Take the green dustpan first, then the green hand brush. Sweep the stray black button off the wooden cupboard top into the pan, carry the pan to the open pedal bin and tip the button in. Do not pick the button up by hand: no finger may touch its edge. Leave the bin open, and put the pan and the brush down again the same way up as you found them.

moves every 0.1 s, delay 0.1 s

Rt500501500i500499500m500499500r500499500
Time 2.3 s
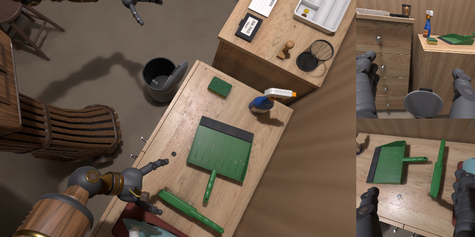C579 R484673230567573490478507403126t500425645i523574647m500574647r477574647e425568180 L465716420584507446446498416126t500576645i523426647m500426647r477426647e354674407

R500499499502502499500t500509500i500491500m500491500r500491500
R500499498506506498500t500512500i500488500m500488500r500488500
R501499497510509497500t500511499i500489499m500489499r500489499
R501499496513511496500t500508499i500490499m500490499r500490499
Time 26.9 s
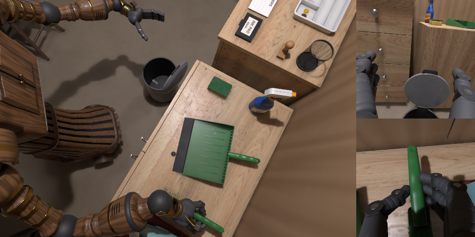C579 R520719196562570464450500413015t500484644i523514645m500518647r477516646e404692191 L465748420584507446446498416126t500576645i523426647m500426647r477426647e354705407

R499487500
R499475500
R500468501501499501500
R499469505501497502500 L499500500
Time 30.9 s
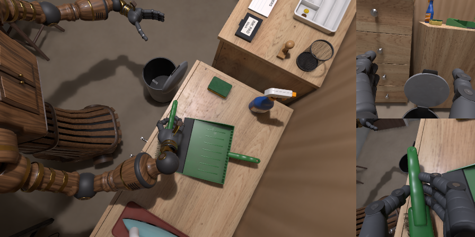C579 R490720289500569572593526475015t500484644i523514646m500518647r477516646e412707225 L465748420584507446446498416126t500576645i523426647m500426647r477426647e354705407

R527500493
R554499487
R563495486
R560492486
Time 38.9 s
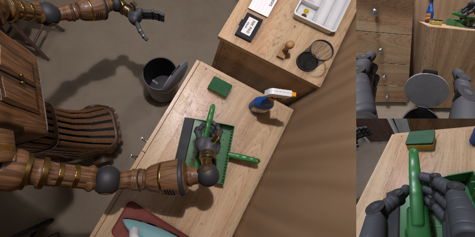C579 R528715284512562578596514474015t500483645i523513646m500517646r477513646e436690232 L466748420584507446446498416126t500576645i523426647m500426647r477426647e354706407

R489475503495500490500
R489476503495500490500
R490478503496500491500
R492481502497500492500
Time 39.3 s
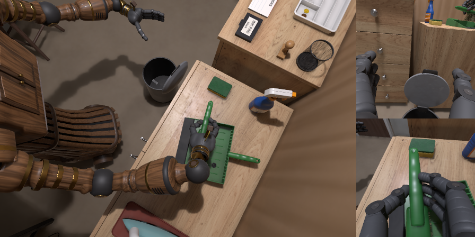C579 R525706285520564574596500474016t500483645i523513646m500517646r477513646e432694230 L465748420584507446446498416126t500576645i523426647m500426647r477426647e354705407

R494484502497499494500
R496491501498499496500
R498496501t500526487r500489495
hold
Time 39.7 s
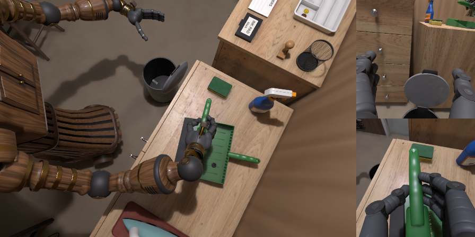C579 R522701286525564573596491474016t500483645i523513646m500517646r477513646e430695228 L465748420584507446446498416126t500576645i523426647m500426647r477426647e354705407

hold
hold
R500499494499504501500
R501499486498509502500
R502499480498512501500
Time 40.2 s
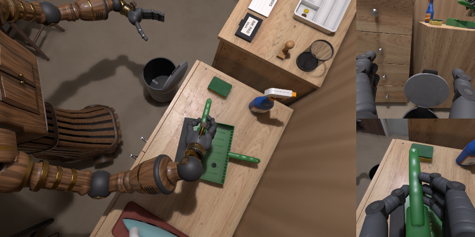C579 R523701284528564571595492470016t500483645i523513646m500517646r477513646e428696226 L465748420584507446446498416126t500576645i523426647m500426647r477426647e354706407

R503499477498515501500
R502499474498517502500
R502499472498518502500
R502499471498518501500
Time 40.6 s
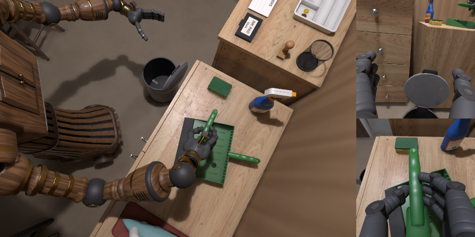C579 R524701273542567562586493449016t500483645i523513646m500517646r477513646e423697217 L465748420584507446446498416126t500576645i523426647m500426647r477426647e354705407

R501499470498518501500
R501499469498518501500
R501499469499518501500
R500500469499518501500
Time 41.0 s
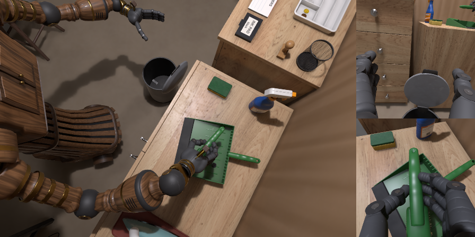C579 R526701261554568549571493430016t500483645i523513646m500517646r477513646e419697210 L465748420584507446446498416126t500576645i523426647m500426647r477426647e354705407

R499500469499518501500
R499500468499519500500
R499500468499519500500
R498501467499518501500
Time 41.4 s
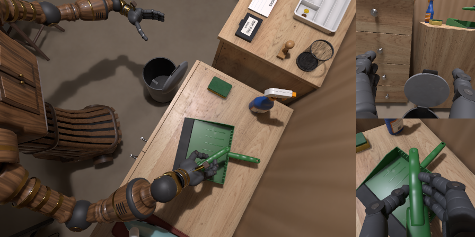C579 R526702245566569529546493411016t500483645i523513646m500517646r477513646e413694200 L465748420584507446445498416126t500576645i523426647m500426647r477426647e354706407

R498501467499518500500
R497502467499519500500
R496502467500519500500
R496502467500518499500
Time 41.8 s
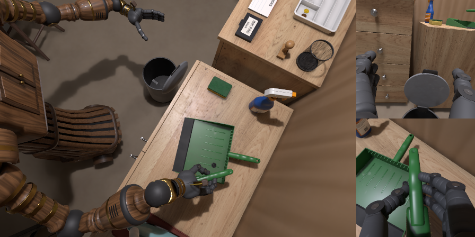C579 R525702232572569512523493403016t500483645i523513646m500517646r477513646e409692194 L465748420584507446446498416126t500576645i523426647m500426647r477426647e354706407

R496503467500518499500
R495503467500519499500
R495503468500519499500
R494505469501518499500
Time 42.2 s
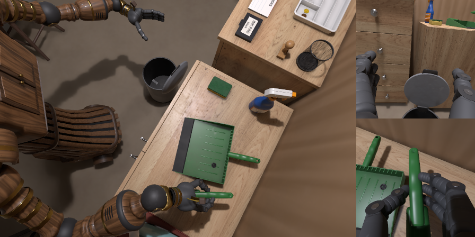C579 R524704215573567489492493401016t500483645i523513646m500517646r477513646e405689188 L465748420584507446446498416126t500576645i523426647m500426647r477426647e354706407

R494506470501518499500
R494506472501517498500
R494506476501515498500
R495507480501513499500
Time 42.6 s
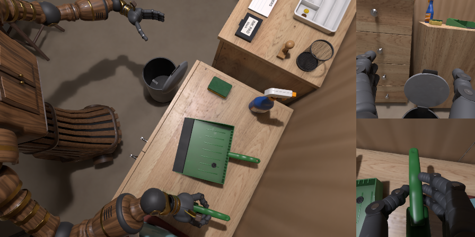C579 R522707203571565474469496405016t500483645i523513646m500517646r477513646e403688186 L465748420584507446446498416126t500576645i523426647m500426647r477426647e354706407

R496507483501512499500
R496507487501510499500
R497508491501507499500
R498512496
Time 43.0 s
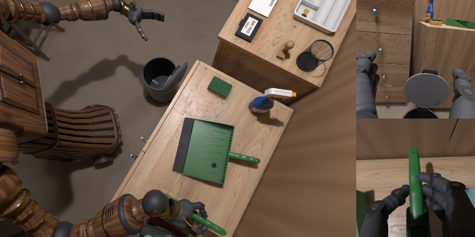C579 R520710195567564462452498412016t500483645i523513646m500517646r477513646e402689187 L465748420584507446446498416126t500576645i523426647m500426647r477426647e354706407

R499515499
R499517500
R499515500
R499509501
